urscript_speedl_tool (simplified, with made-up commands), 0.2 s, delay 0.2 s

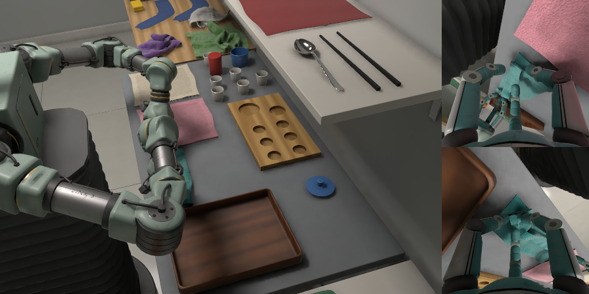R -199 861 815, -5 100 8, -50 -9 86, 25, tips 0 -21 147, 17 10 146, -17 10 146. L -257 854 1011, -16 87 -48, 27 50 82, 40, tips 0 28 147, 25 -14 147, -24 -14 147. Base. Camera 899, -4 65 76, 100 6 0

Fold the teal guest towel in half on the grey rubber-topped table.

right: speedl(in_tool([0.002, 0.001, 0.012, 0.00, 0.00, 0.00]), a=5)
right: rq_move(210)
right: set_thumb([0.000, 0.000, 0.000])
right: set_index([0.000, 0.000, 0.000])
right: set_middle([0.000, 0.000, 0.000])
left: speedl(in_tool([0.002, -0.001, 0.016, 0.00, 0.00, 0.00]), a=5)
left: rq_move(183)
left: set_thumb([0.000, 0.000, 0.000])
left: set_index([0.000, 0.000, 0.000])
left: set_middle([0.000, 0.000, 0.000])
set_base([0.000, 0.000, 0.00])
